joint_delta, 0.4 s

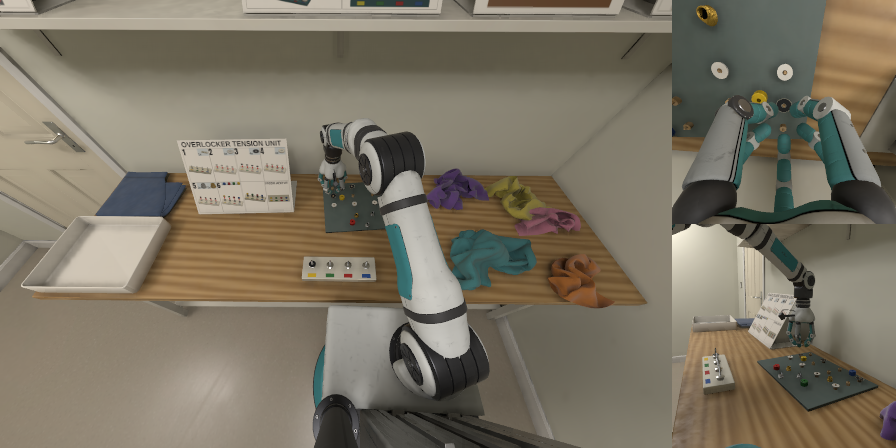R joints -20 51 70 0 59 -25, 688 234 77, 0 0 -100, 71 70 0, 34, tips 0 -25 147, 24 -8 147, 15 20 147, -15 20 147, -24 -8 147. Torso joints 668. Camera 15 192 782, 56 3 -83, 5 -100 0

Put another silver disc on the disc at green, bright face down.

R500536499500466500499t500500500i500500500m500500500r500500500l500500500
